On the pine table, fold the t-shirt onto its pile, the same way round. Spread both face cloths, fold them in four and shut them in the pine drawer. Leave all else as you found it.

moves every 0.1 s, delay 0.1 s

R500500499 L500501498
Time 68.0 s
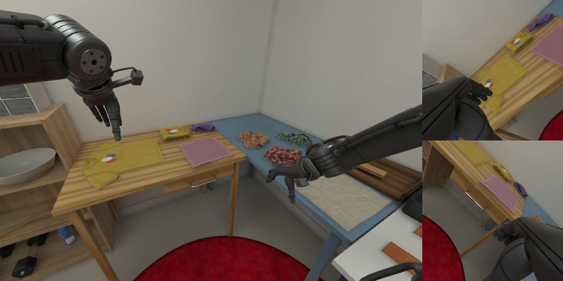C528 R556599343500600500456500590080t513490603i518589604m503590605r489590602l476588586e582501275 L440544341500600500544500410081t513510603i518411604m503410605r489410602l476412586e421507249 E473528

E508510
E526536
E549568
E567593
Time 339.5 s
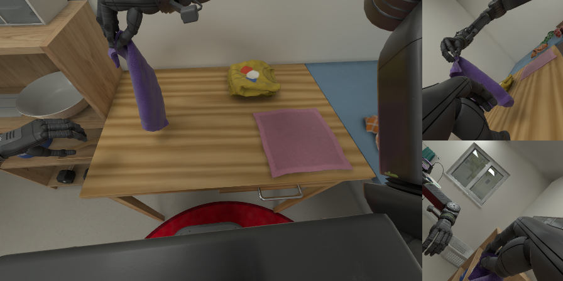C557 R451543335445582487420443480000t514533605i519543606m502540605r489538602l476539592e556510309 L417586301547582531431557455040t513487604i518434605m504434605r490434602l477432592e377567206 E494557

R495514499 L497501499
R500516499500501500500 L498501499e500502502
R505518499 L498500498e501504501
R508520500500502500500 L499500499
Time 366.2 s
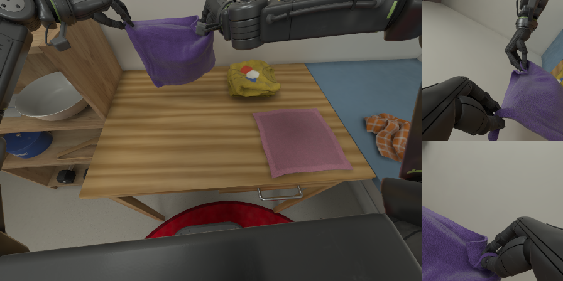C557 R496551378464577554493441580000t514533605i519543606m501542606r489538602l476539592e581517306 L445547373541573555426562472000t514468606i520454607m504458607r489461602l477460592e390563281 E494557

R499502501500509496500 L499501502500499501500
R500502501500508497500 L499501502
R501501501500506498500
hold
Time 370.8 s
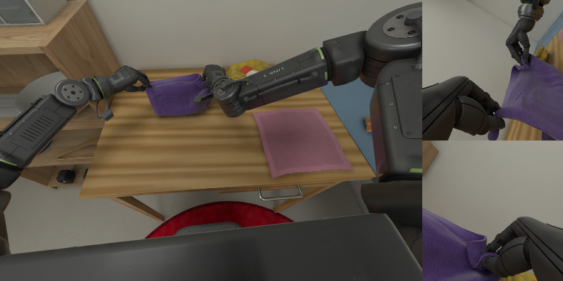C557 R495590369472579554491442581000t514533605i519543606m501542607r489538602l476539592e575534314 L446590363536575556433562460000t514468606i520454607m504458607r489462602l477460592e384580263 E494557

R503516484500497498500 L502517482497497499500
R503516483500497498500e507512500 L503516482497497499500
R503515483500497498500e510516499 L503515482498498499500
R502514483499497499500 L503515481498498498500e493494488
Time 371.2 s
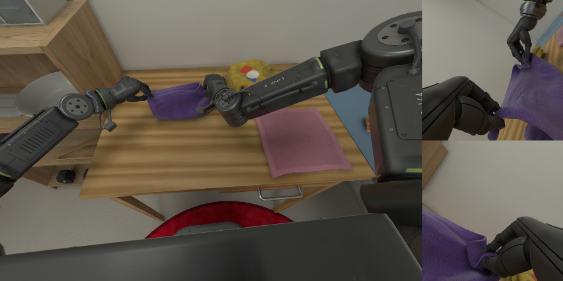C557 R496596363472580553486442580000t514533604i519543606m501542606r489538602l476539592e576537314 L446596357535576554436562455000t514468606i520454607m504458607r489462602l477460592e382580258 E494557

R502514484499497499500 L502515481498498499500e493493488
R502514483499497498500 L502514481497498498500
R503514482499496498500 L502514480497498499500
R503514481499496498500e507511498 L502514480497498499500
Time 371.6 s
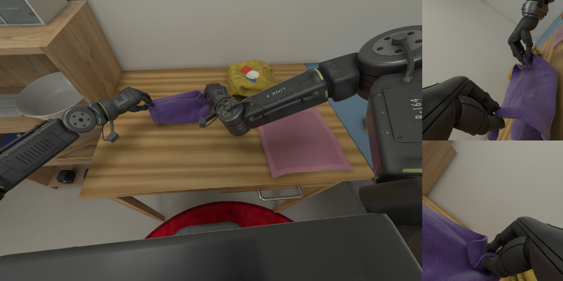C557 R496600359472581551483443580000t514533604i519543606m501542606r489538602l476539592e578541314 L447600351535577554437562453000t513468606i520454607m504458607r489462602l477460592e380578254 E494557

R503513481499496498500e510516497 L502513479497498499500
R503513481500496498500e509515497 L503513479497499498500
R503512481500496498500e508512497 L503511479497499498500e497497493
R503512480499496498500e509513497 L503512479497499499500e494493490
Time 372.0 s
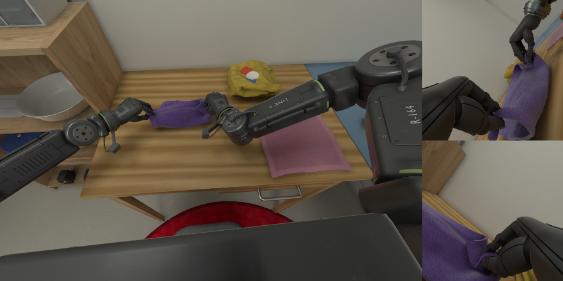C558 R495608351472582549478444580000t514533604i519543606m501542606r489538602l476539592e578549312 L445608343536578551440561449000t513468606i520454606m504458607r489462602l477460592e375579248 E494557

R502510480499496498500e510515495 L502510479497498499500e494492489
R503510480499496498500e510513495 L502509478498497500500e496497485
R503510480499495498500 L503510477498497500500e499505483
R503509481499495498500 L503509478498497500500e501510480
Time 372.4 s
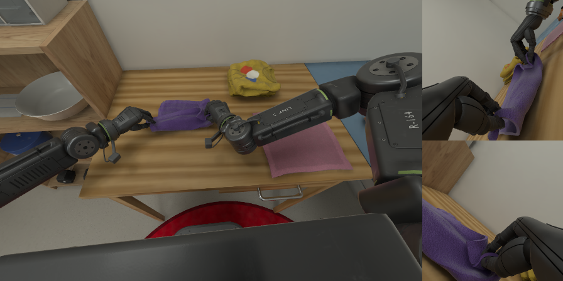C557 R497608346471583547473446579000t514533604i519543606m501542606r489538602l476539592e584550312 L448608337535579550442560446000t513468606i520454606m504458607r489462602l477460592e376574245 E494557

R503508481499494498500e509507495 L503508478498497500500e502512479
R502507482499495498500e511509494 L503507480498498500500e502511481
R502506484499495499500e511510494 L502506482498498501500e502509483
R502504488499496499500e508506495 L502504486499498501500
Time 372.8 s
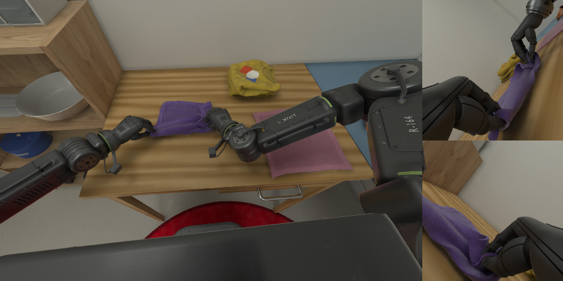C557 R498610340471585544467447578000t514533604i519543606m501542606r489538602l476539592e586553311 L449610331534580549443559443000t513468606i520454606m504458607r489462602l477460592e376578239 E494557

R502504491 L501503489499498501500
R501503494500498499500 L501502493
hold
hold
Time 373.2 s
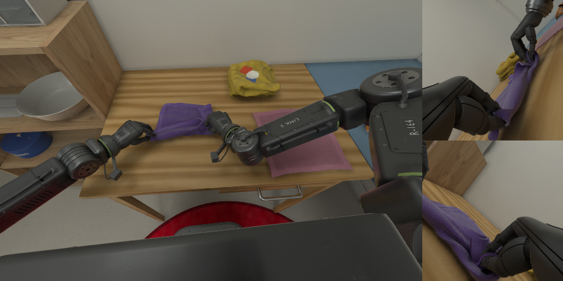C557 R498611337470585543464448577000t514533604i519543606m501542606r489538602l476539592e588556310 L449611328532581549444558441000t513468606i520454606m504458607r489462602l477460592e377580234 E494557

R501501499
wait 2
R501500499t501521490i497487494m503494496r500502500l500502500
Rt500508496i498498498m502502498r499509501l499509501
R501499499t499492499i499511500m500514500r499517500l499517501
R501498499t497487500i496515500m500513499r499517500l500521500
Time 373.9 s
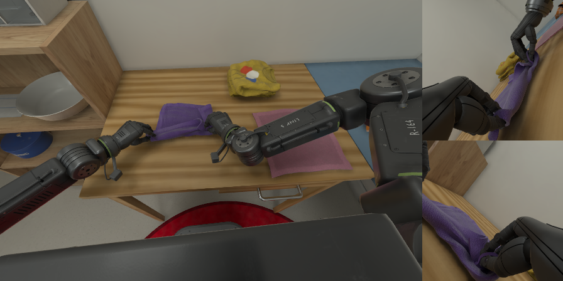C557 R498611337470585543463448577000t515533604i522543606m503544606r489541602l476542592e589555310 L449611327532581549444558441000t513468606i520454606m504458607r489462602l477460592e377581234 E494557

R501497500t498485501i498515499m501514499r501512500l501513499
Rt499490501i498509499m501507499r501507500
R500498499t500496501i499503500l501501499
R500499499m500499500
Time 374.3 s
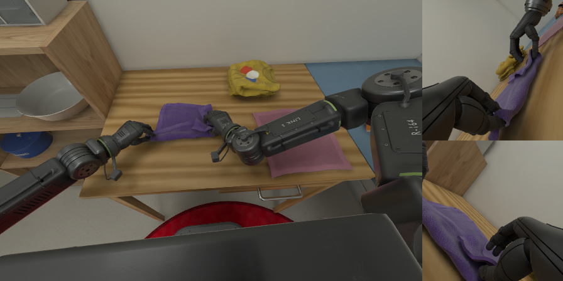C557 R498610337470585543463448577026t512520604i518559605m503559605r489558603l476560592e589555309 L449611327532581549444558441000t513468606i520454606m504458607r489462602l477460592e377581234 E494557

R500499499t500501500m500499500
hold
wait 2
R502497498
R504494496
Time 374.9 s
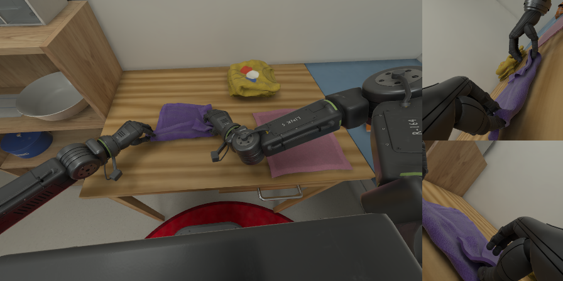C557 R498610337470585543463448577026t512520605i517559605m503558605r489559602l477560591e589555310 L449611327532581549444558441000t513468606i520454606m504458607r489462602l477460592e377581234 E494557

R506489493
R507484491
R507478489e509482496
R507473488499500500500
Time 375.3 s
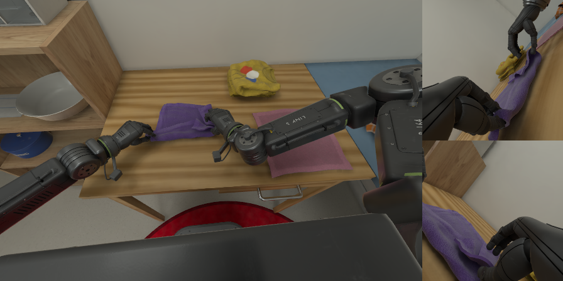C557 R499607336470585543463448577026t512520605i517559605m503558605r489559602l477560591e591553308 L449611327532581549444558441000t513468606i520454606m504458607r489462602l477460592e377581234 E494557

R505470487497499499500
R503468488494499498500
R502468491492499496500e504464494
R500469496491499495500e500460495
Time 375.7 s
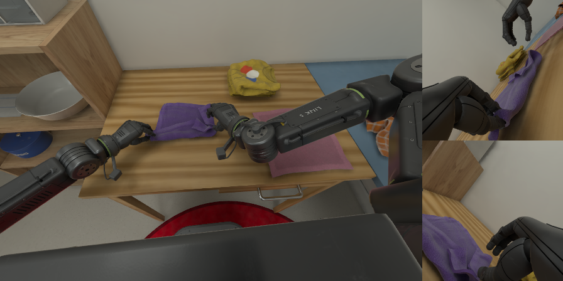C557 R501597332470587540463451578026t512520605i517559605m503558605r489559602l477560591e594545307 L449611327532581549444558441000t513468606i520454606m504458607r489462602l477460592e377580234 E494557

R497471505490500494500
R495473512491501494500
R493477518492502494500
R492481520494503495500
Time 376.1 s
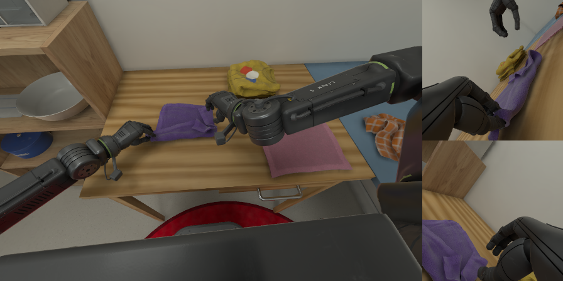C558 R499590331476592531460462583026t512520605i517559605m503558605r489559602l477560591e591537304 L447614326532581549444558441000t513468606i520454606m504458607r489462602l477460592e374583233 E494557

R493486519495503496500
R494490516496502497500
R497495510498501498500
hold
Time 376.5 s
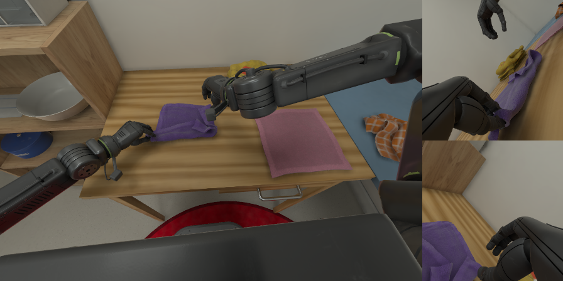C558 R496585337482595525461470587026t512520605i517559605m503558605r489559602l477560591e587530304 L447614326532581549444558441000t513468606i520454606m504458607r489462602l477460592e375583233 E494557

hold
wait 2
R500500500 L500501500
R500500501 L500501501 B498500500
R500500503 L500501503 B496500500
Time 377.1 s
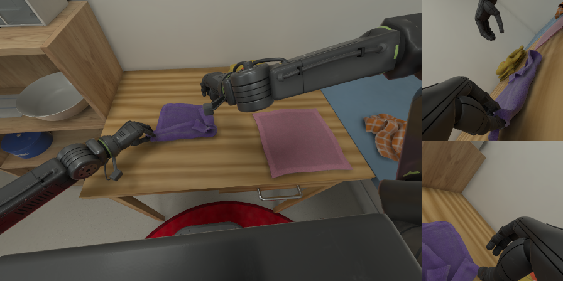C558 R496584338483595525461471587026t512520605i517559605m503558605r489559602l477560591e586529305 L447614326532581549444558441000t513468606i520454606m504458607r489462602l477460592e375583233 E494557

R500500505 L500500505 B494500500
R500501507e498496499 L500500508 B492500500
R500501511 L500500511 B490500500
R499501513 L499500513 B489500500
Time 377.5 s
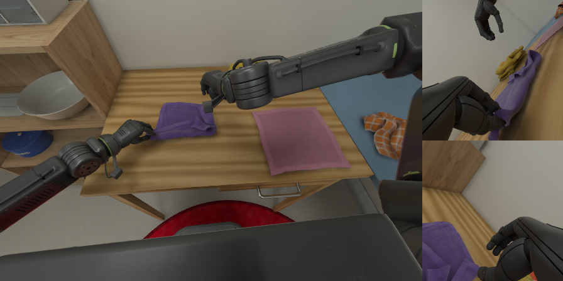C557 R499583340483595525460470587026t512520605i517559605m503558605r489559602l477560591e589528305 L450613328532581549444558441000t513468606i520454606m504458607r489462602l477460592e378582235 E494557

R499500514 L499500514 B488500500
R499501516 L499500516 B486500500
R499501517 L499501518 B485500500
R499500518 L499500518 B484500500
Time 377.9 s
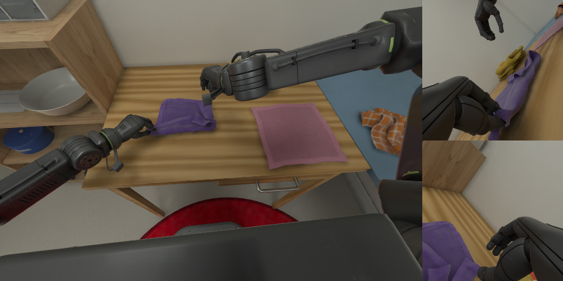C558 R498581348483595524460471587026t512520605i517559605m503558605r489559602l477560591e588525308 L449611336532581549444558441000t513468606i520454606m504458607r489462602l477460592e378580242 E494557

R499500520 L498500519 B484500500
R499501520 L498500520 B484500500
R499501520 L498500520 B484500500
R499501520e493498503 L499500520 B484500500
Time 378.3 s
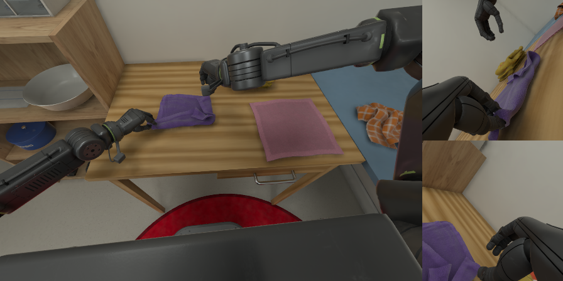C558 R495587352483595524460471587026t512520605i517559605m503558605r489559602l477560591e584532307 L446617340532581549444558441000t513468606i520454606m504458607r489462602l477460592e377586245 E494557

R499500519e492497503 L498500519 B484500500
R499500518 L498500518 B485500500
R499500517 L498501517 B486500500
R499501516 L499500516 B488500500
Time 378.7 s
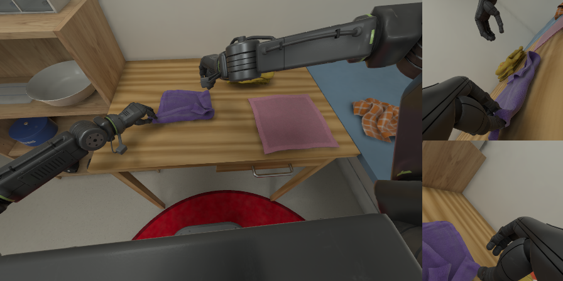C557 R494581360483595524460471587026t512520605i517559605m503558605r489559602l477560591e581526309 L445611347532581549444558441000t513468606i520454606m504458607r489462602l477460592e377580251 E494557

R499501514 L499501515 B489500500
R499501512 L499501513 B491500500
R499500509 L499501510 B492500500
R500500507 L499500507 B494500500
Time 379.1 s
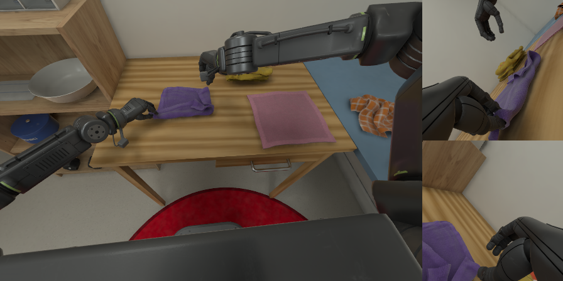C558 R496583366483595524460471587026t512520605i517559605m503558605r489559602l477560591e583528311 L447613354532581549444558441000t513468606i520454606m504458607r489462602l477460592e382582256 E494557

R500500505 L500500505 B496500500
hold
hold
hold
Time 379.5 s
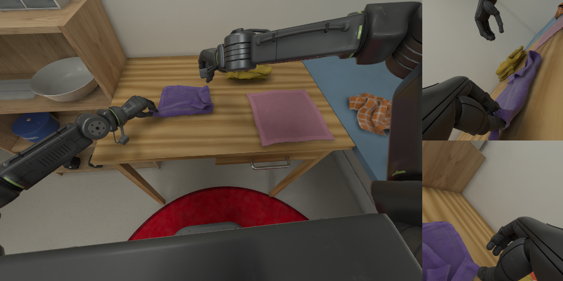C557 R496582365483595525461470587026t512520605i517559605m503558605r489559602l477560591e581529308 L447613353533581549444558441000t513468606i520454606m504458607r489462602l477460592e382582255 E494557

R501501499
hold
hold
hold
R497502501500499500500
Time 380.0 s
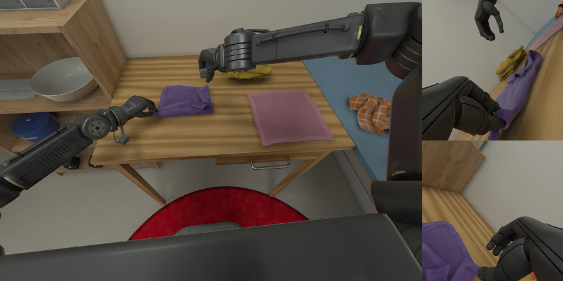C557 R496583365483595525461470587026t512520605i517559605m503558605r489559602l477560591e581529308 L447613353532581549443558441000t513468606i520454606m504458607r489462602l477460592e382582255 E494557

R494503503499498499500
R489506505498496498500
R484508507498495497500
R480511510497494497500
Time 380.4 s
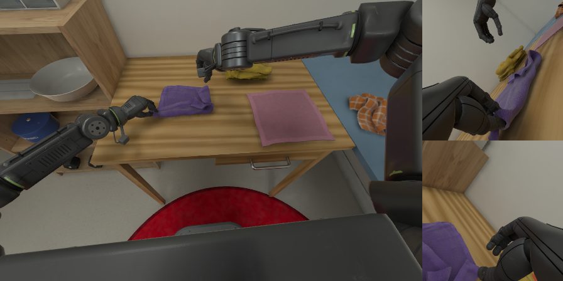C557 R494583366483596523459472587026t512520605i517559605m503558605r489559602l477560591e579529308 L447613353532581549443558441000t513468606i520454606m504458607r489462602l477460592e382582255 E494557

R477514512497493496500
R476516514497492496500
R476517514497492496500
R477518513497492496500
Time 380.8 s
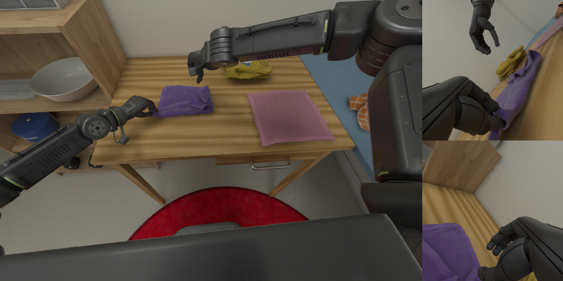C557 R486588370486597518450478584026t512520605i517559605m503558605r489559602l477560591e571530311 L447613353532581549443558441000t513468606i520454606m504458607r489462602l477460592e382582255 E494557

R478519513497493496500e466506507
R480520512497493496500
R481521512497493496500
R483522512497493497500
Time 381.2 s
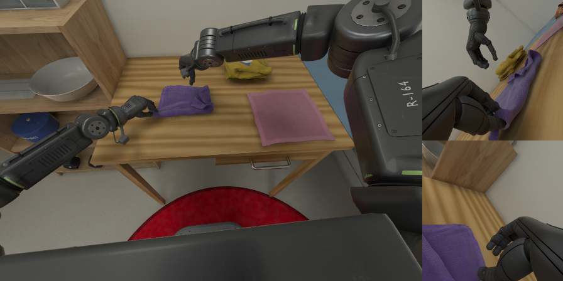C557 R479594375490599513442484580026t512520605i517559605m503558605r489559602l477560591e560532314 L447613353532581549443558441000t513468606i520454606m504458607r489462602l477460592e382582255 E494557

R485522512497494497500
R487524512497494497500
R487525511498494497500
R488527511498494497500
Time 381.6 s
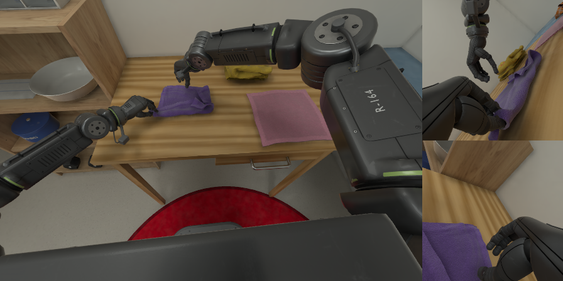C557 R474602379493599508436490576026t512520605i517559605m503558605r489559602l477560591e552539316 L447613353532581549443558441000t513468606i520454606m504458607r489462602l477460592e382582255 E494557

R489528510498495498500
R492527509498496498500
R494524507498496499500
R496519505499497499500
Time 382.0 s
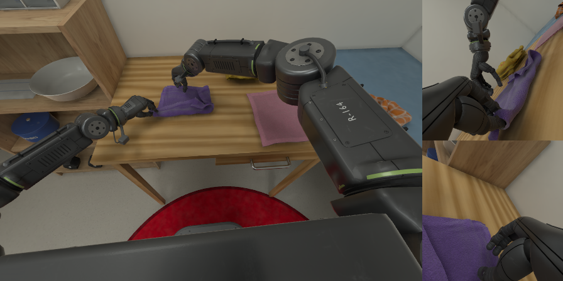C557 R470609382495600505432493573026t512520605i517559605m503558605r489559602l477560591e544549316 L447613353532581549443558441000t513468606i520454606m504458607r489462602l477460592e382582255 E494557

R498514503
R500509501500499499500
hold
hold
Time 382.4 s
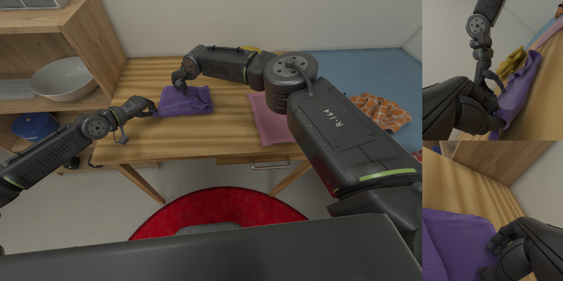C557 R469615384496600503429495571026t512520605i517559605m503558605r489559602l477560591e540555316 L447613353532581549443558441000t513468606i520454606m504458607r489462602l477460592e382582255 E494557

hold
R501500499
hold
R501501499
R501502499
hold
R501503499
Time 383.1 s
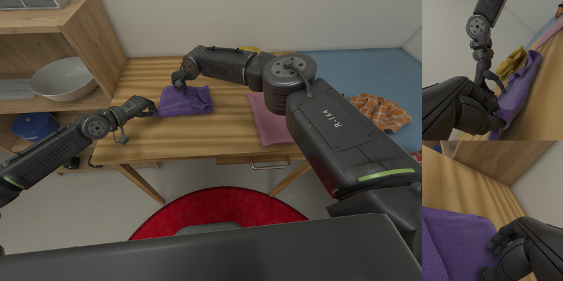C557 R469615384497600503429495570026t512520605i517559605m503558605r489559602l477560591e539555315 L447613353532581549444558441000t513468606i520454606m504458607r489462602l477460592e382582255 E494557

hold
hold
hold
hold
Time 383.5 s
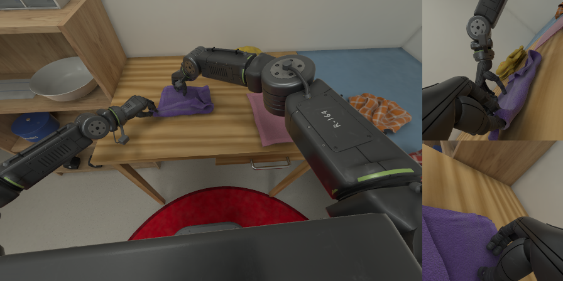C557 R469616384497600503429495571026t512520605i517559605m503558605r489559602l477560591e539556315 L447613353532581549444558441000t513468606i520454606m504458607r489462602l477460592e382582255 E494557

R501502498
hold
hold
R501501499
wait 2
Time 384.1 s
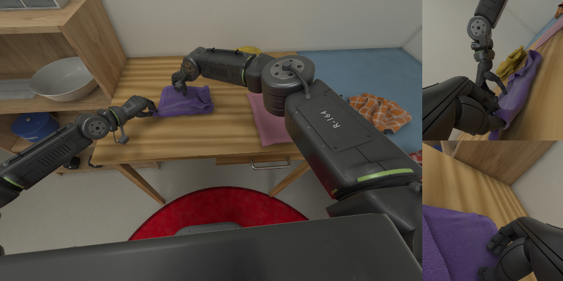C557 R469616384497600503429495571026t512520605i517559605m503558605r489559602l477560591e539556315 L447613353532581549444558441000t513468606i520454606m504458607r489462602l477460592e382582255 E494557

Rt501500500
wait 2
R501502499 L501498499501500502500
Rt501499500 L501496499501501503500
L502494498502501506500
L502492497503501508500
